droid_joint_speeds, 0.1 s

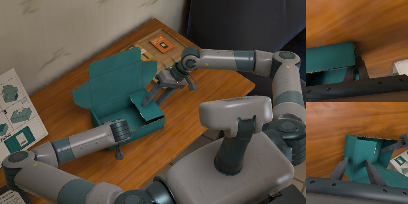R joints 69 46 -81 103 -92 56 -126, 619 -126 82, 12 53 -84, 0 84 54, 61. L joints 67 31 -96 120 28 -87 92, 604 102 26, 59 1 -81, 1 100 2, 9. Torso joints 697. Base. Camera -324 468 1420, 54 -34 -77, -49 -87 5

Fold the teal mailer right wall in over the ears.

[0.11, -0.30, -0.36, 0.48, -1.37, 0.66, 1.09, 0.52, 0.00, 0.00, 0.00, 0.00, 0.00, 0.00, 0.00, 1.00, 0.000, 0.000, 0.000, 0.00]
